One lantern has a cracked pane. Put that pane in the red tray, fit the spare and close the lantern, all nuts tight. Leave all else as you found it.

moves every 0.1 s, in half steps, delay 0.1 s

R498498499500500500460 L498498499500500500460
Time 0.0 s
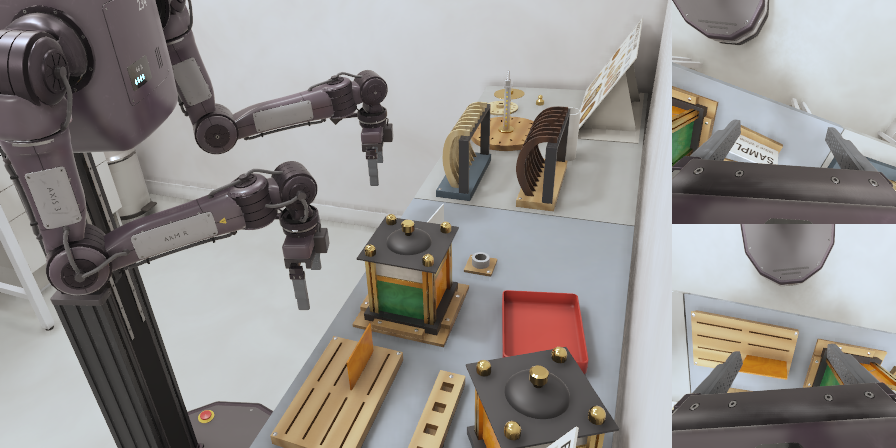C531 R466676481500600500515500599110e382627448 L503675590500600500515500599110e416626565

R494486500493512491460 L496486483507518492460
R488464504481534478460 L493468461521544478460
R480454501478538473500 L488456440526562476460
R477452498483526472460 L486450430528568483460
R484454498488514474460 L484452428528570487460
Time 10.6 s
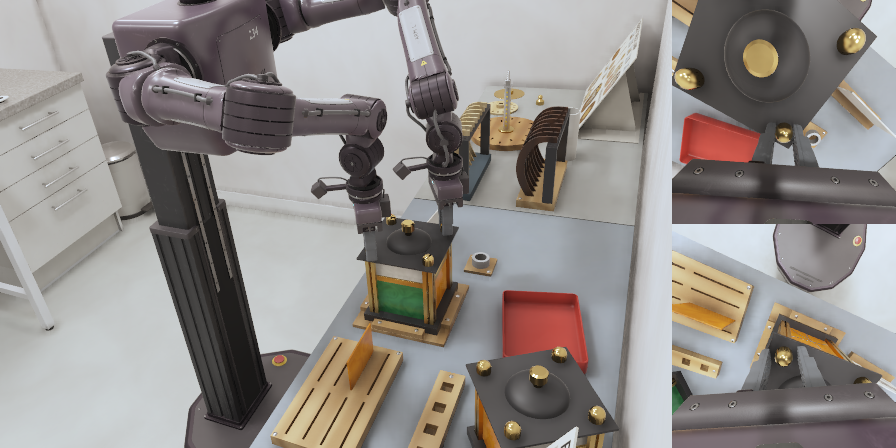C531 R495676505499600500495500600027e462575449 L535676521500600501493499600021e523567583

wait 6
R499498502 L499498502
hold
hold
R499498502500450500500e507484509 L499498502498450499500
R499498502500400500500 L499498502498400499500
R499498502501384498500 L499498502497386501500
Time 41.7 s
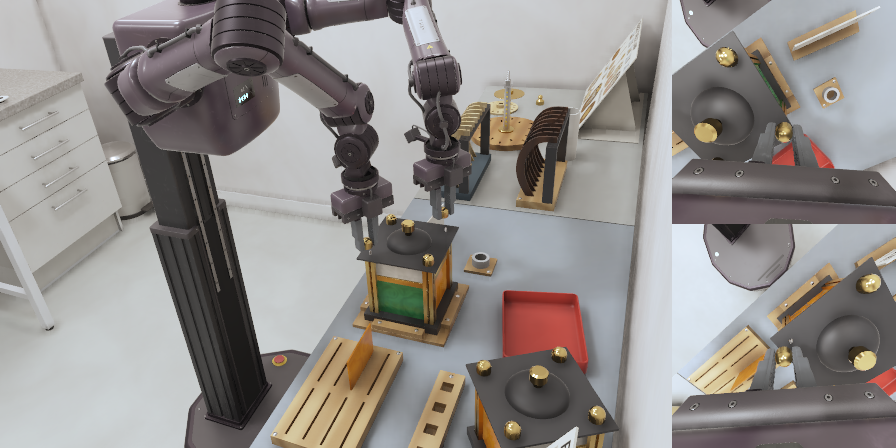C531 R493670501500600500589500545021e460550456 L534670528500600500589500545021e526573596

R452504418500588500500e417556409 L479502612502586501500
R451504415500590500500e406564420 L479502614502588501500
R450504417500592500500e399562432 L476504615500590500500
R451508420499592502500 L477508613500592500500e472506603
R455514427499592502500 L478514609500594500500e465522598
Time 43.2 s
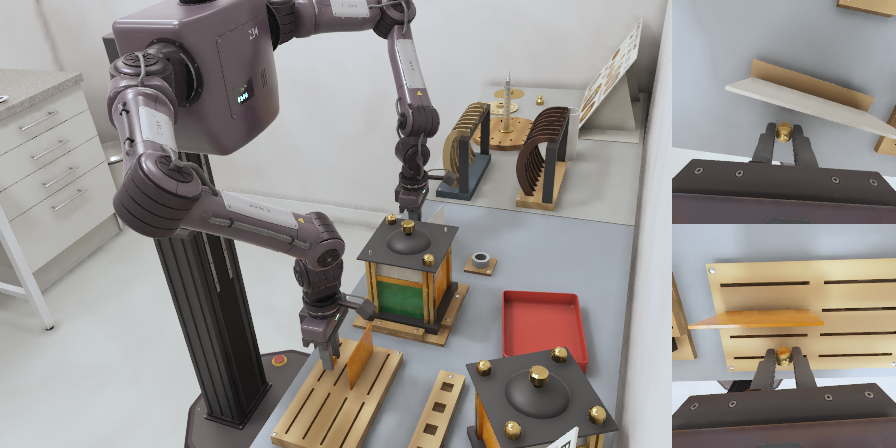C531 R472710465500600500461500408021e428592429 L524715578500600500462500407021e519593632

L500514500e498516495
R498502499 L497502501500500500500
hold
R499500502
L500498500
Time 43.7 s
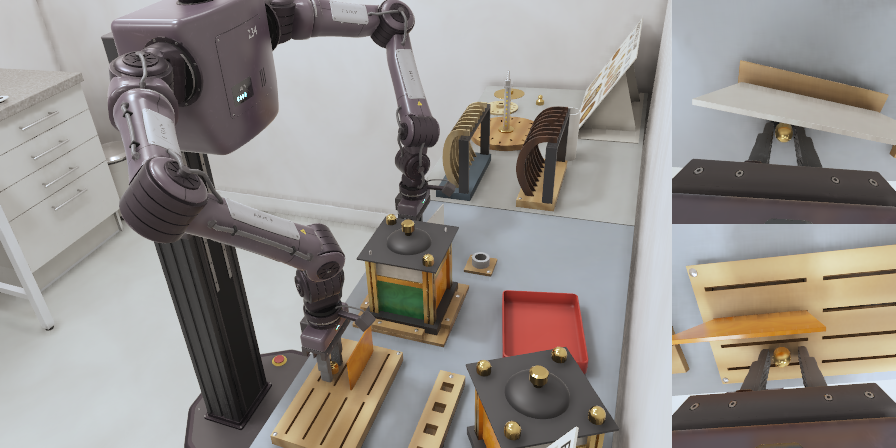C531 R472714464500600500458500409036e429594430 L524720578500600500458500409033e519597631

hold
hold
hold
R501470503501502498500 L499470502500502500500
R501436503501512498500 L499436502500510500500
R497408501500544500500 L498408499500538500500
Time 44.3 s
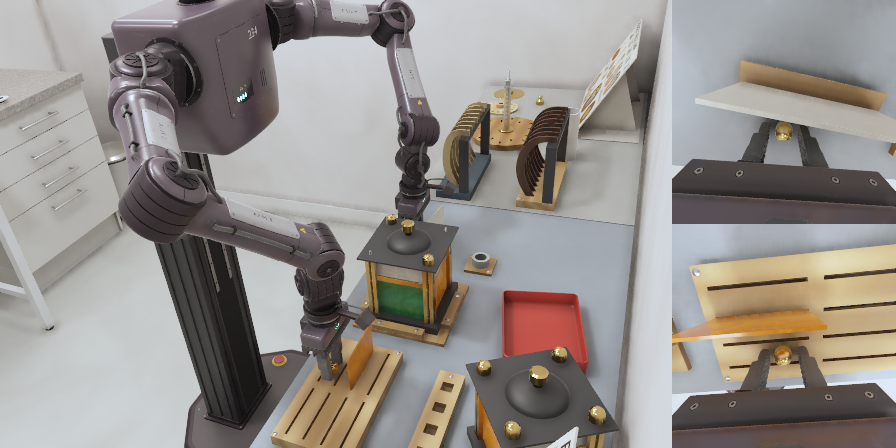C531 R472713464500600500458500409036e428593429 L524719578500600500458500409036e518595632

R495390502499578502500e469460486 L497390501500568500500
R496382500499594502500e472458489 L497382501500584500500
R500382500500598500500e473460492 L497382501500588500500
R507390505500600500500 L499384497502590501500
R517402511501600503500e513464500 L496388494502592501500e492442510
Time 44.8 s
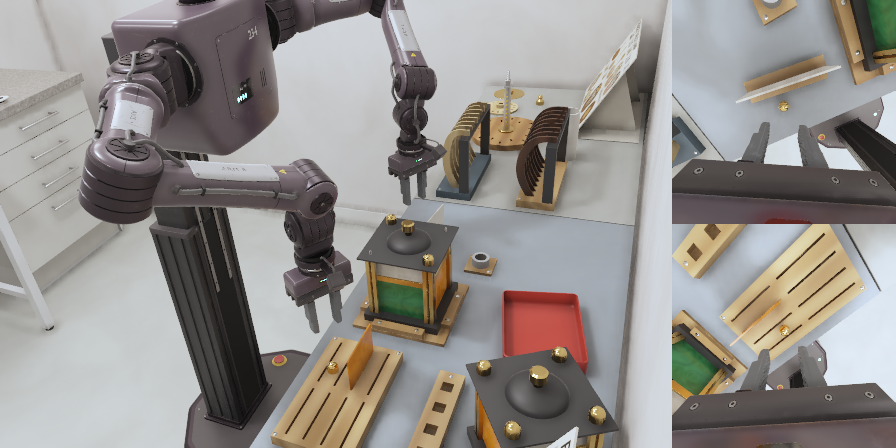C531 R473682465501600500409501458036e418582425 L524687578500600499413500451036e516579642

R540424524501600503500e551450511 L489406477502596501500
R563446537501600503500e584440521 L483428455502598501500
R583472546501598503500e606446536 L476456433502600501500
R597490554500594500500e615470547 L468478415500600500500
R600498557500592500500e611490557 L461492404500600500500
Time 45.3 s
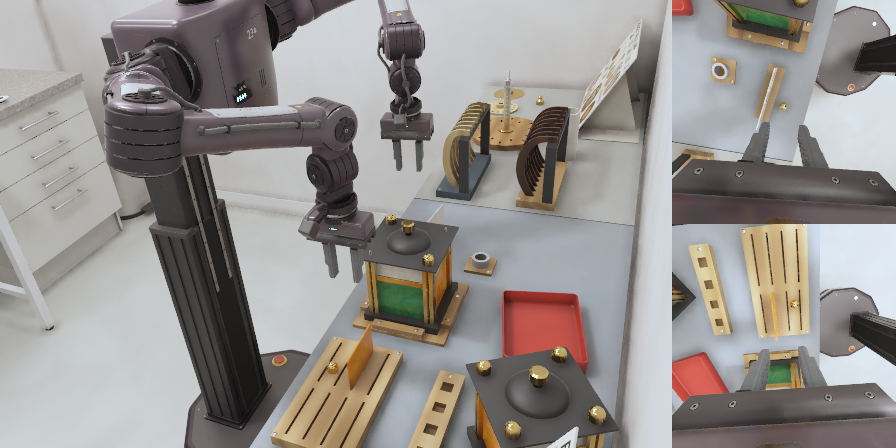C531 R487664473500600500414500551036e433569430 L521665568500600500408500540036e518567636

R600498559500590500500e604494565 L458498401500598500500
R598498558501588498500e591500566 L458498401500598500500
R592498556501586498500e582502571 L461496404499594502500
R575498545500570500500e564504563 L467498423500576500500
R554498533501550498500e543508546 L475500446498554499500
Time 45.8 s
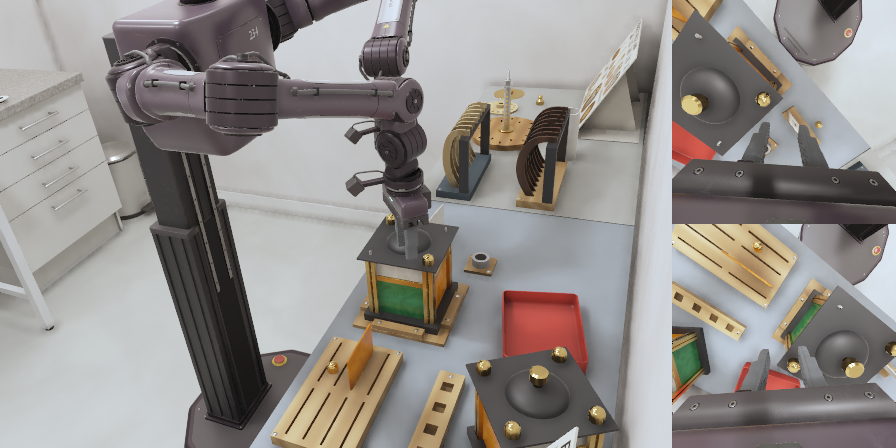C531 R515664488499600500483500599036e460567448 L511664541500600500480500598036e525562605

R527498519501528498500 L485498471498530499500
hold
hold
hold
hold
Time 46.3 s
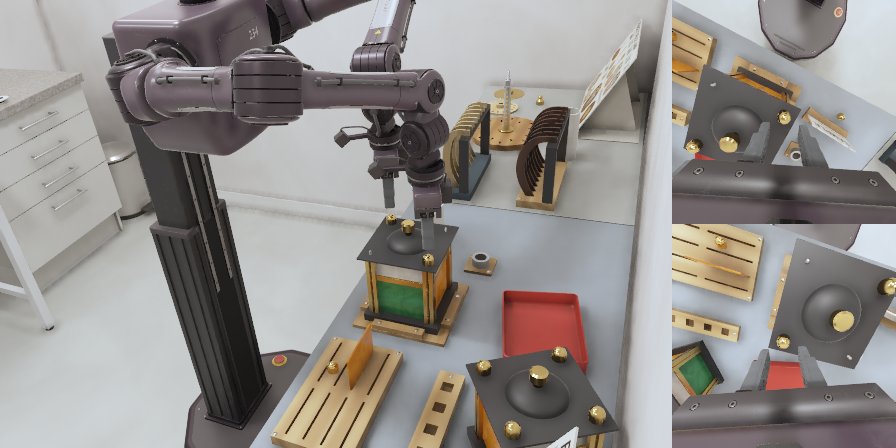C531 R523664493500600500507500600036e465568454 L508664533500600500506500600036e524561597

hold
L499500502
L501500503
hold
hold
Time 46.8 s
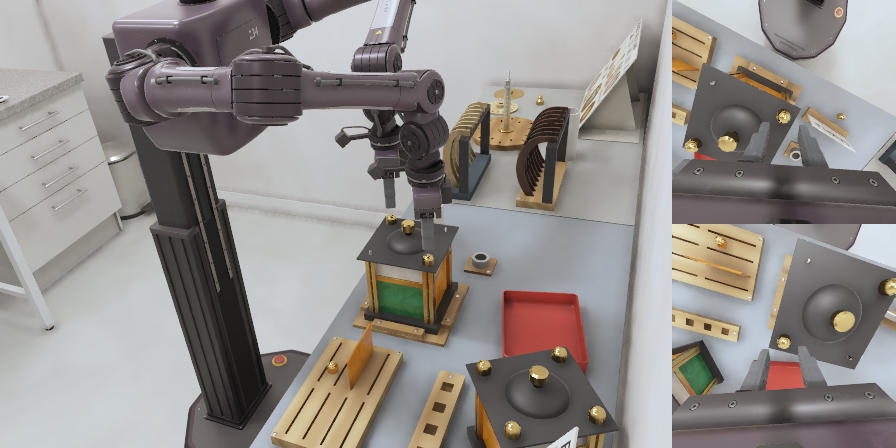C531 R523664493500600500507500600036e465568454 L508664533500600500506500600036e524561597

hold
R499524502 L496526499
R499550502 L496552499
R500558500 L498556499
R498546499 L500546500
R497524501 L497526503
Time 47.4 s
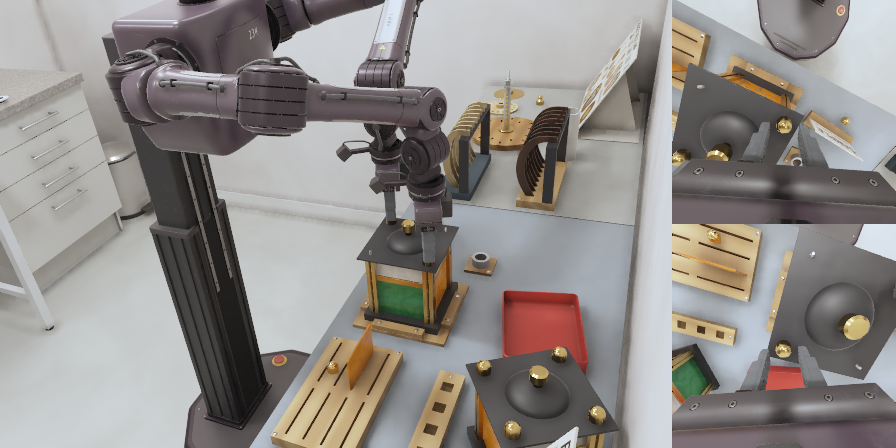C531 R523673493499600500507500600036e467573455 L508673533500600500506500600036e525566595

L495506502500500500500
R495498502
R496498500500500500464 L497498501500500500464
hold
hold
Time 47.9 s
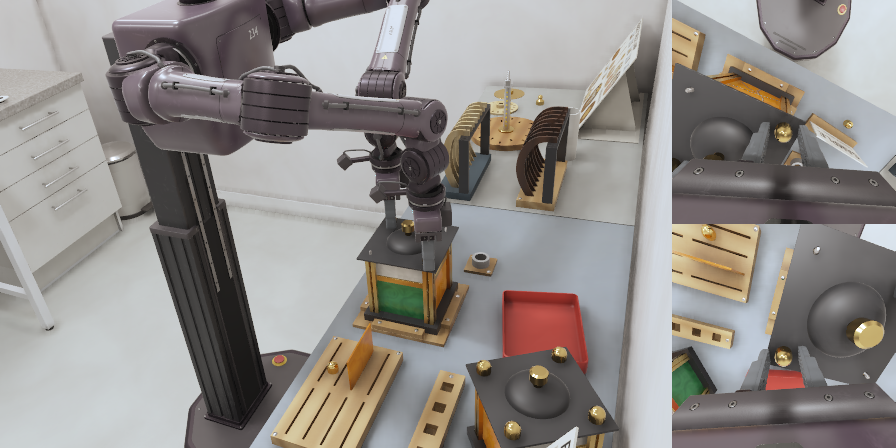C531 R523676493500600500507500600036e467575455 L508676533500600500506500600036e525568594

hold
hold
R497498501
hold
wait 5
R497498501499450497500 L495496502500450500500
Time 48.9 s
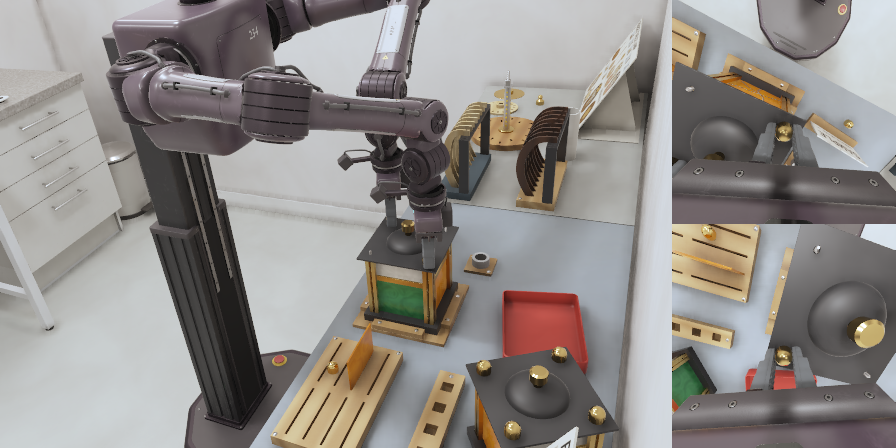C531 R523676493499600500507500600021e467575455 L508676533500600500506500600021e525568594

R497498501499400497500e509470516 L495496502500400500500
R497498501500386500500 L496496500499384502500
R497498501498384499500 L496496500499384502500
R497498501498384499500e511470523 L496496500500384500500
R498498499498384499500 L497496501500382500500
